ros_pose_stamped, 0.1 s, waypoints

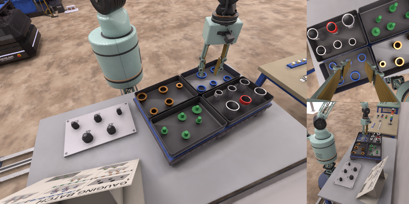R 397 -448 195, 0 0 -100, -94 34 0, 60. Base. Camera -26 -916 666, 16 62 -77, 94 -33 -7
pose: {position: {x: 0.3972, y: -0.4478, z: 0.1946}, orientation: {x: -0.573, y: 0.819, z: 0.000, w: 0.001}}
gripper: {position: 0.0595}
base: {forward: 0.0000, left: 0.0000, turn_left: 0.000}

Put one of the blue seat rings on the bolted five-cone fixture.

pose: {position: {x: 0.3785, y: -0.4461, z: 0.1651}, orientation: {x: -0.493, y: 0.870, z: 0.001, w: 0.003}}
base: {forward: 0.0002, left: 0.0000, turn_left: 0.000}
